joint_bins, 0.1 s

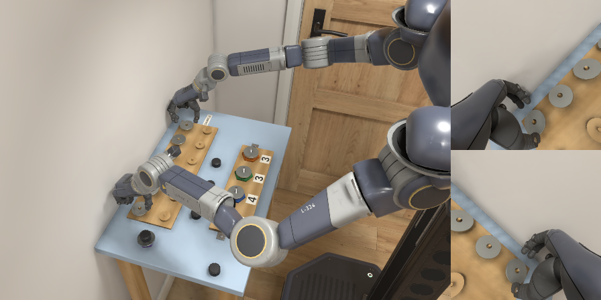R joints 29 61 -75 47 53 -44 11, 692 -216 48, -1 0 -100, 99 16 -1, 51, tips 15 14 125, 24 80 125, 6 80 125, -10 41 66, -21 39 59. L joints 21 59 -67 46 46 -47 12, 691 149 48, -1 0 -100, -97 23 1, 51, tips 15 -14 125, 24 -80 125, 6 -80 125, -10 -40 66, -22 -39 59. Torso joints 646. Base. Camera 257 710 935, 21 -67 -72, -95 -30 0

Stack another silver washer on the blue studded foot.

128 128 128 126 129 129 127 136 128 128 128 128 128 128 128 128 128 128 128 128 128 128 128 127 128 128 127 128 129 128 137 128 128 128 128 128 128 128 128 128 128 128 128 128 128 128 128 128 128 128
